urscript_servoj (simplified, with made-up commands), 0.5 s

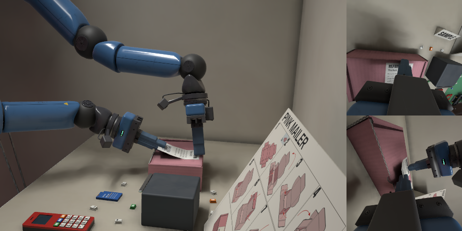R joints -38 0 85 -65 -42 -16, 566 -5 887, 94 -3 -34, 34 -1 94, 0. L joints -17 43 44 13 -76 14, 671 -14 882, 13 -26 -96, -4 -96 26, 0. Torso joints 724. Base. Camera 663 -1057 1233, -6 97 -24, 100 7 3
right: servoj([-0.6645, 0.0073, 1.4841, -1.1258, -0.7305, -0.2861])
right: rq_move(254)
left: servoj([-0.2940, 0.7485, 0.7718, 0.2252, -1.3251, 0.2362])
left: rq_move(255)
set_torso([0.724])
set_base([0.000, 0.000, 0.0000])

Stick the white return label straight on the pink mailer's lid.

right: servoj([-0.6640, 0.0074, 1.4848, -1.1244, -0.7305, -0.2878])
right: rq_move(219)
left: servoj([-0.2948, 0.7545, 0.7460, 0.2239, -1.3061, 0.2334])
set_base([0.000, 0.000, -0.0001])
